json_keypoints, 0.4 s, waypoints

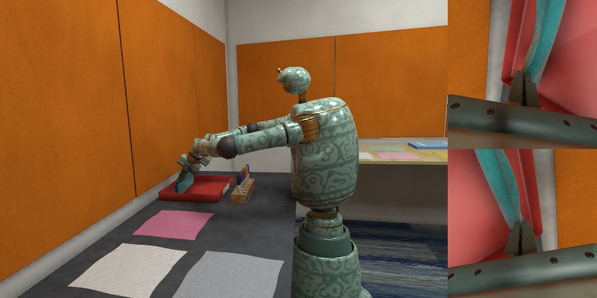R 711 -78 95, 59 1 -81, 81 3 59, 2. L 705 108 97, 58 0 -81, -81 0 -58, 2. Base. Camera 87 1454 493, 27 -95 -17, -96 -26 -5
{"right": {"points": [640.5, -78.9, 192.5, 701.7, -78.0, 88.7, 719.9, -77.4, 101.8]}, "left": {"points": [635.6, 108.3, 194.2, 696.4, 107.9, 90.1, 714.6, 108.0, 103.1]}, "base": [0.0, 0.0, 0.000]}

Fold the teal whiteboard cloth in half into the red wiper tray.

{"right": {"points": [625.8, -79.2, 175.7, 682.5, -78.3, 69.4, 700.8, -77.7, 81.5]}, "left": {"points": [621.6, 108.3, 176.4, 678.6, 107.7, 70.3, 696.0, 107.8, 81.7]}, "base": [0.2, -0.7, 0.000]}
